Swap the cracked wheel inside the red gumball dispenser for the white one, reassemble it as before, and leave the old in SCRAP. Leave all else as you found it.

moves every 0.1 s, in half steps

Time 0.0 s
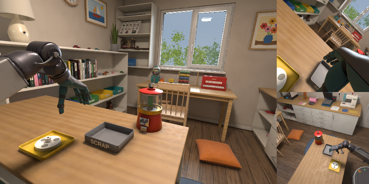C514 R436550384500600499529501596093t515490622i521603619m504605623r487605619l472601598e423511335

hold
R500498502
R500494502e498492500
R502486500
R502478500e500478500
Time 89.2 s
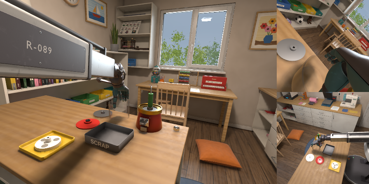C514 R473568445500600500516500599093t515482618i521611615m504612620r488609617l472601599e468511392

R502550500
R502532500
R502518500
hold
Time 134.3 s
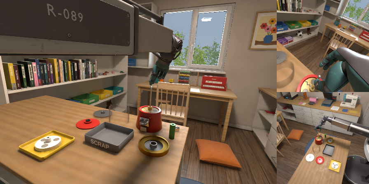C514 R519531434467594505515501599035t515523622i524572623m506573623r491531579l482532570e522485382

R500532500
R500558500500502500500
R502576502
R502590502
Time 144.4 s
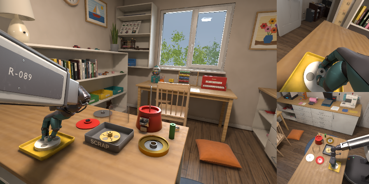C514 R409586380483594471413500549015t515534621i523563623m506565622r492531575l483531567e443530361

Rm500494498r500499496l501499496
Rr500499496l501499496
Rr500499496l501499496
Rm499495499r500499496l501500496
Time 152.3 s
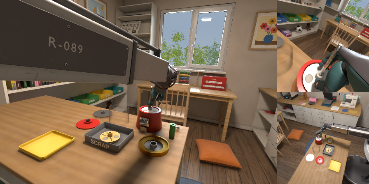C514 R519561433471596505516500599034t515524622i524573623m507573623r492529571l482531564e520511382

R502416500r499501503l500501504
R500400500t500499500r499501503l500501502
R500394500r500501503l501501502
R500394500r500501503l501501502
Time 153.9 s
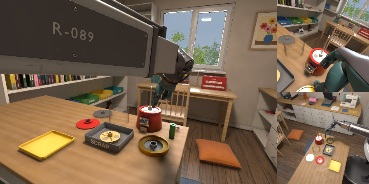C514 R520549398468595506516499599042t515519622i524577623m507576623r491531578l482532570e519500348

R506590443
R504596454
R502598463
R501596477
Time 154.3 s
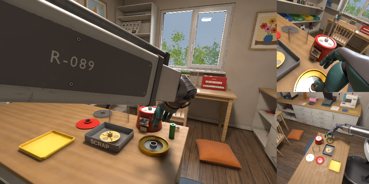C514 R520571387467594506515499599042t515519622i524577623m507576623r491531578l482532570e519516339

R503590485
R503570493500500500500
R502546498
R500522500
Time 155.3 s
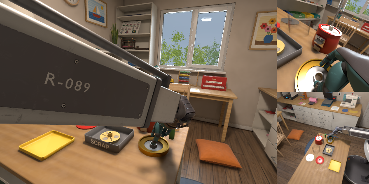C514 R521585385467594506515499599042t515519622i524577623m507576623r491531578l482532570e520530338

R500524498t500501500i500496500m499499500
R498528500t500505500i500492500m499495500
R500524502t500508500m500492500
R500516502t500510500i500493500m500490500
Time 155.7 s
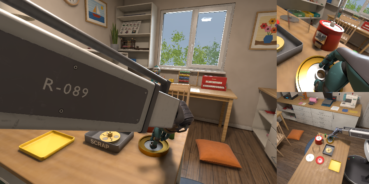C514 R520590385467594505516500599033t515523622i524570623m506572623r491531578l482532570e520534338

Rt500503500i500494500m500495500
Rt500498500m500495500
R500504500498500502500t500506498i500496499m500497499r500500499l501500500
Rt501515496i499494498m500495498r500499496l501499497
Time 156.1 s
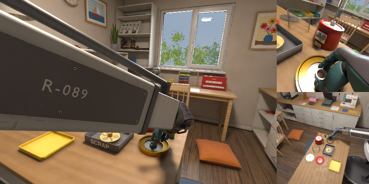C514 R521590385467594505516500599027t515523622i524565623m507567623r491531578l482532570e520534338

Rt502522493i499491498m499493497l502499496
Rm499492497r500499496
Rr500499496l502500496
Ri498491498m500491497r500499496l501499496
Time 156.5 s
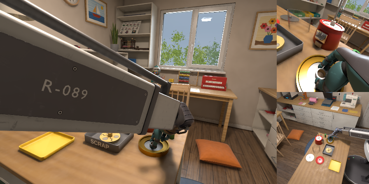C514 R520590385467594505516500599025t515526621i524565623m506567622r492530575l483531566e520534338

Rr500499496l501499496
Rr500499496l501499496
Rr500499496
Rr500499496l500500497
R501500504r500499496
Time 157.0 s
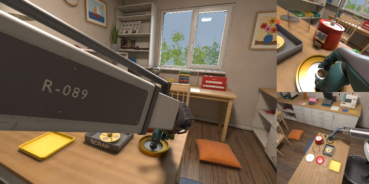C514 R520590385467594505516500599025t515526621i524565623m507567622r492528568l484530559e520534338

hold
R501498504r500500497l500501499
hold
R500496502
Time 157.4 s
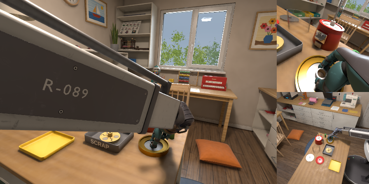C514 R521590385467594505516501599025t515526621i524565623m507567622r492528566l483531557e520534338

R500492502t502519494r500501497
R500490500
R500486500500500498500
R502482500
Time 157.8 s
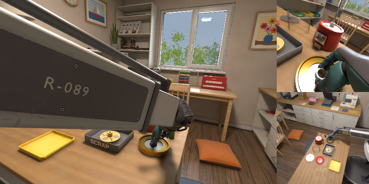C514 R520588385467594505516501599025t515526621i524565623m507567622r492529564l483531557e520533338

R502480502500500498500
R502482502
hold
hold
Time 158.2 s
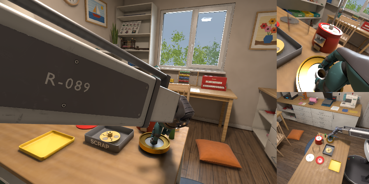C514 R521585385468595505516501599025t515526621i524565623m507567622r492529564l483531557e520530338

hold
hold
hold
R500488500
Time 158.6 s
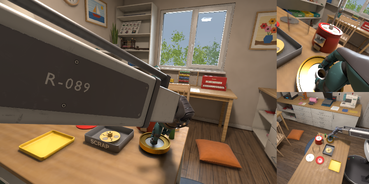C514 R521585385468595505516501599025t515526621i524565623m507567622r492529564l483531557e520530338

R500474500500500498500
R500454500
R500440502
R500430502500500498500
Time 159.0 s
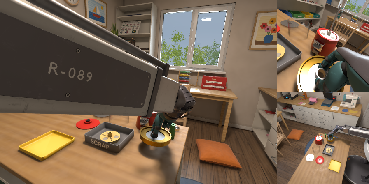C514 R521575385469595504516501599025t515526621i524565623m507567622r492529564l483531557e519523338

R500422500
R500418500502500498500
R500420502
R499420504500500498500
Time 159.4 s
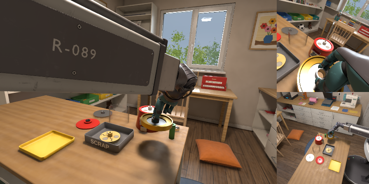C514 R521559385471595505516500599025t515526621i524565623m507567622r492529564l483531557e518509337

R500420510
R500422518
R500426527500500500500
R498430537
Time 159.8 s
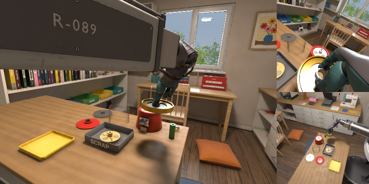C514 R521543389471596504516500599025t515526621i524565623m507567622r492529564l483531557e517495340

R498436546500500498500
R498444554
R498450562
R498458570502500500500
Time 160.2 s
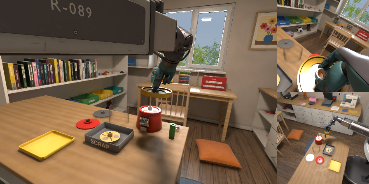C514 R520531401472596504516501599025t515526621i524565623m507567622r492529564l483531557e517485350

R498466574
R498472574
R497474577
R498478574
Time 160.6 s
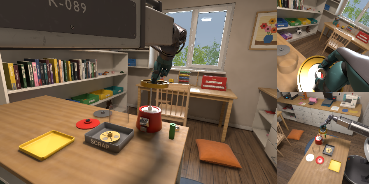C514 R519526417472596504516500599025t515526621i524565623m507567622r492529564l483531557e518480365

R498478574
R499482568
R497490560
R498508546
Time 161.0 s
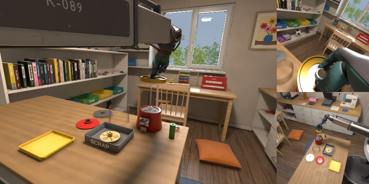C514 R519524431473596504516500599025t515526621i524565623m507567622r492529564l483531557e518477378

R500522529
R501526514
R501522504
R500514500
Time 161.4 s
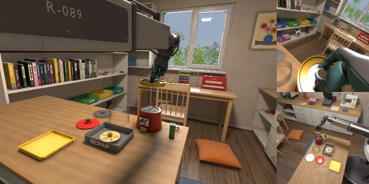C514 R519529434472596505516500599025t515526621i524565623m507567622r492529564l483531557e519482382

hold
hold
hold
hold
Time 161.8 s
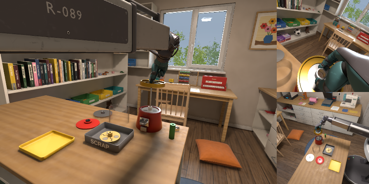C514 R519530434473596505516500599025t515526621i524565623m507567622r492529564l483531557e519483382

hold
R500498500
R500502500500500502500
R500504500
R502506500
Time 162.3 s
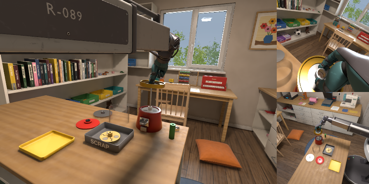C514 R519530434472596505516500599025t515526621i524565623m507567622r492529564l483531557e519483382

R502506500
R500508500
R500504500
hold
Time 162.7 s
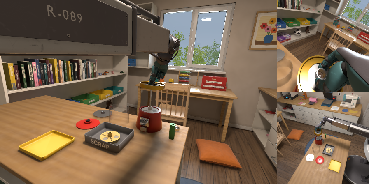C514 R519532434472596505516500599025t515526621i524565623m507567622r492529564l483531557e519485382

hold
Rt504519495m499491497
hold
hold
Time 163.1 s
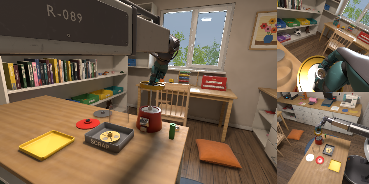C514 R519532434472596505516500599025t516526622i524565623m506567622r492529564l483531557e519485382

hold
R502508500t501519494i499490498
R502522500
R500538500
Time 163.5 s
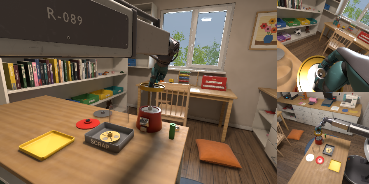C514 R519536434472596505516500599024t516526622i524565623m506567623r492529564l483531557e519487382

R500552500
R500566500
R502574500
R502570502
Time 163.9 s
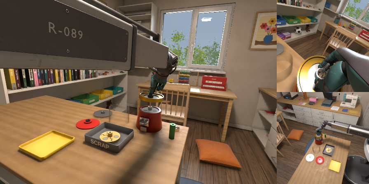C514 R519550434472596505516500599024t516526622i524565623m506567623r492529564l483531557e519499382

R502560500
R500544500
R500530500
R500512500
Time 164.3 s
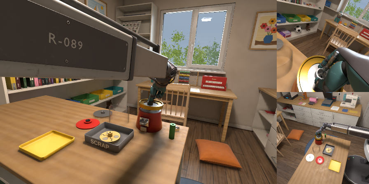C514 R519559434472596505516500599024t516526622i524565623m506567623r492529564l483531557e519508382

hold
Rt501518494
hold
hold
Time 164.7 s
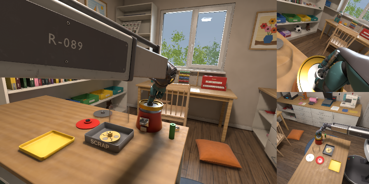C514 R519559434472596505516500599024t515526622i524565623m506567623r492529564l483531557e519508382

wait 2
R502500500
R502504500
R502506500
R500508502
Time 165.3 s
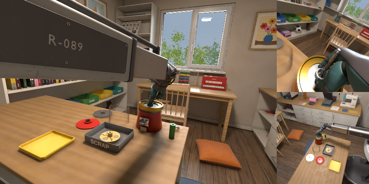C514 R519560434472596505516500599024t515526622i524565623m506567623r492529564l483531557e519509382

R500508502
R500508500
R502506500
R502506500
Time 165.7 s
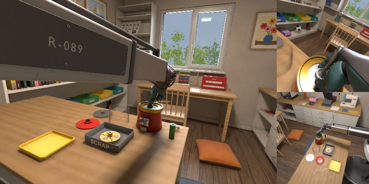C514 R519563434472596505516500599024t515526622i524565623m506567623r492529564l483531557e519511382

R500508500
R500508500
R500508500
R502508500
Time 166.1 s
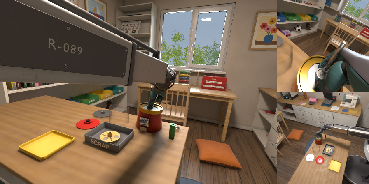C514 R519565434472596505516500599024t515527622i524565623m506567623r492529564l483531557e519513382

R502508500
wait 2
R500500500
hold
R500502500t500509498i499495499m500495499r500500499
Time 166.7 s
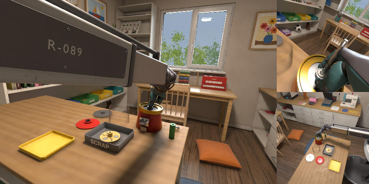C514 R519566434472596505516500599024t515527622i524565623m506567623r492529564l483531557e519514382

R500500500t501500500i500501500m500501500r500500501l499500500
Rt500499500r499500500l499500500
Rr500500499l501500500
R500500502t500499500i500501500m500501500r500500499l501500500
hold
Rt500495500i500505500m500505500r500500501l500500501
R502498500t500492500i500510500m500508500r500501507l500499505
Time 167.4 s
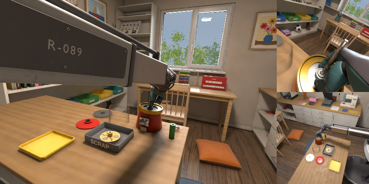C514 R519566434472596505516500599030t515524622i524568623m506570623r492529564l483531556e519514382

R502492500t500494500r499501506l500500509
R500478500t500498500i499505500m500503500l500500506
R506472499r499501507l500501505
R520472496500504500500r500501506
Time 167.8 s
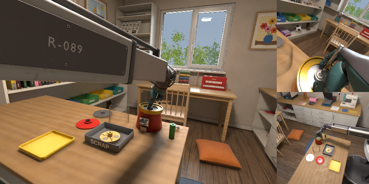C514 R519562433472596505516500599044t515518622i524577623m506577623r491530572l482531564e519511382

R541478491500512500500
R564488485500520500500r500501503l500501505
R576500483500522500500l500501505
R572506484500520500500
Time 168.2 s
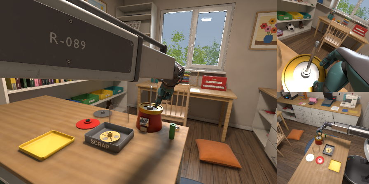C514 R531559431472596508528500596043t515518622i523577623m506577623r491531578l482532569e526508379

R557516487498516500500
R531530493500510500500
R514538497500506498500
R502536500
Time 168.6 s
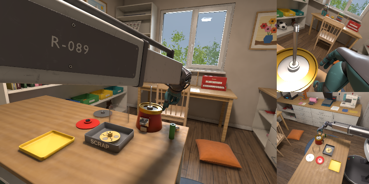C514 R539565429473596510536500593043t515518622i523577623m506577623r491531579l482532570e531513377

R498526502
R498512502
hold
R500500500
hold
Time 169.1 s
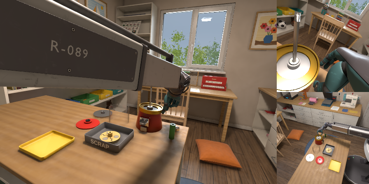C514 R538568429474596510536500593043t515518622i523577623m506577623r491531579l482532570e530516377

hold
R496500501
R494500501
R495500503
R495500503
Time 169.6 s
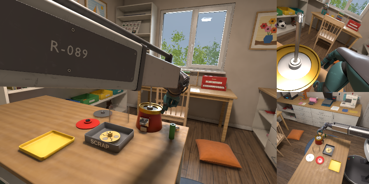C514 R538568429474596510536500593043t515518622i523577623m506577623r491531579l482532570e529516377

R494500501
R496500501
hold
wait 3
R498500500t501500499
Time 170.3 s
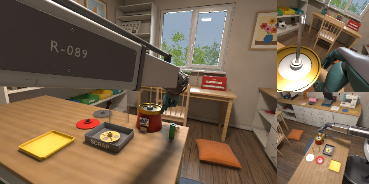C514 R537568429474596510536500593043t515518622i523577623m506577623r491531579l482532570e529516377

hold
hold
R500500502
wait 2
R513494495500498498500
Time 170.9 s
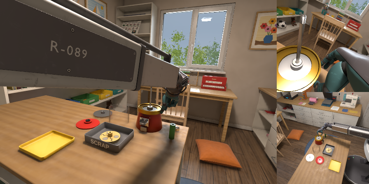C514 R536568429474596510536500593044t515518621i523577623m506577623r491531579l482532570e528516377

R527486486499496494500
R536474469495490487500
R535468457493484477500t500500501
R530470458492484475500
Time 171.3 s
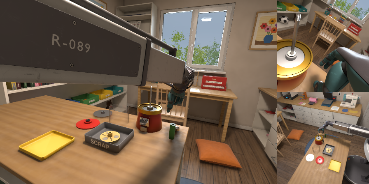C514 R543563424482598506530500596043t515518622i523577623m506577623r491531579l482532570e532510374

R523478468494488481500
R515488484496494491500
hold
hold
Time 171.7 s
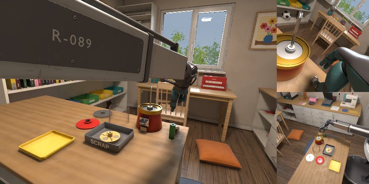C514 R547560419491600502524500597044t515518622i523577623m506577623r491531579l482532570e533507371

hold
Rt500499500i500503499m500501500
R500500500t499486502i500518497m500510500r499502505l500501502
Rt499466499i499537489m500525497r497522527l497507515
Rt500453488i498545480m499540489r494559536l491538532
